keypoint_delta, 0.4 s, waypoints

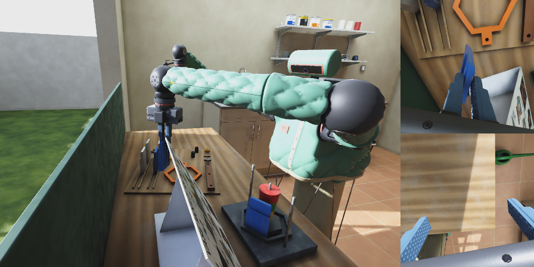R -125 169 1403, 0 100 0, -38 0 92, 110. L -113 273 712, -1 100 0, 95 1 -32, 12. Camera 1344, 1 32 95, 100 -3 0

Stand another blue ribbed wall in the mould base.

R500500499500500501500500501 L638437442488500497520501504
